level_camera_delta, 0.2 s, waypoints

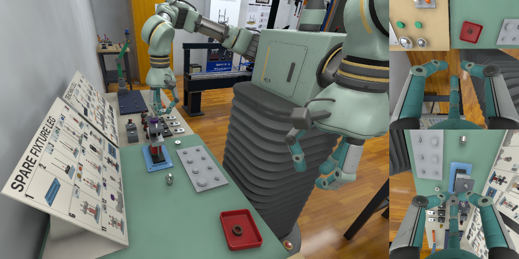R -101 278 592, 0 100 0, -100 0 2, 18, tips 0 -17 146, 14 8 146, -16 9 146. L 217 214 236, 0 100 0, -79 0 61, 29, tips 0 23 146, 20 -11 146, -20 -11 146. Base. Camera 505, 2 51 86, 100 -4 0

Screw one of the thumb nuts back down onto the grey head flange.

R483498478500455500485t500513494i484491491m515490491 L500500500500500500499t500499500i500500500m500500500 B500500500
